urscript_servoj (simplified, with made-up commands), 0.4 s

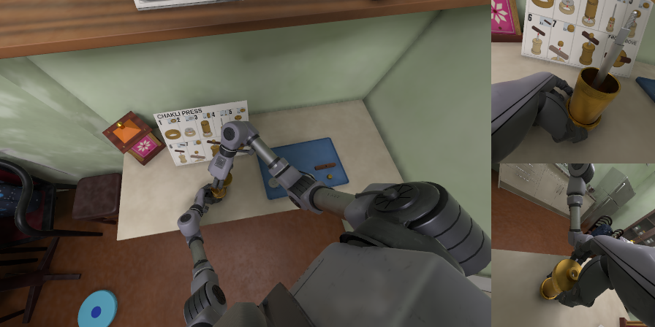R joints 15 7 84 -131 107 78, 419 -118 199, 4 9 -100, -34 94 7, 63, tips 14 8 124, 24 86 125, 5 85 125, -12 43 56, -28 40 51. L joints 11 -9 38 -113 39 133, 442 -57 11, -22 -68 -70, -97 23 8, 42, tips 15 -8 125, 24 -85 126, 5 -45 63, -12 -43 56, -28 -40 51. Torso joints 626. Base. Camera 201 -38 913, 26 -25 -93, -68 -73 0
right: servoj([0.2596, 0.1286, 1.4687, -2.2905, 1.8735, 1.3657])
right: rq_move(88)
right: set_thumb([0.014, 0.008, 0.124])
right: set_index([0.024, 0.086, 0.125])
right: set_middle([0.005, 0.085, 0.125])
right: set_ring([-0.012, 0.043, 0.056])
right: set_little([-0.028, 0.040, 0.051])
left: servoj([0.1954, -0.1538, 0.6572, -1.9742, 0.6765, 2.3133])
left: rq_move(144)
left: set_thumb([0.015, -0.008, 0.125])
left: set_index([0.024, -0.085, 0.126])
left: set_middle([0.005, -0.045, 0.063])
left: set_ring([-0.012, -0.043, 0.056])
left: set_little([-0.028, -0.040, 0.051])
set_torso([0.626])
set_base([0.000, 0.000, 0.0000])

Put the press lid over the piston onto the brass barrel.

right: servoj([0.3515, -0.0203, 1.3807, -2.5233, 1.9348, 1.3459])
right: rq_move(127)
right: set_thumb([0.017, 0.032, 0.121])
right: set_index([0.023, 0.073, 0.124])
right: set_middle([0.005, 0.074, 0.123])
right: set_ring([-0.012, 0.042, 0.056])
right: set_little([-0.027, 0.039, 0.051])
left: servoj([0.1967, -0.1540, 0.6544, -1.9731, 0.6759, 2.3117])
left: rq_move(184)
left: set_thumb([0.020, -0.044, 0.117])
left: set_index([0.021, -0.050, 0.118])
left: set_ring([-0.012, -0.043, 0.055])
set_base([0.000, 0.000, -0.0001])
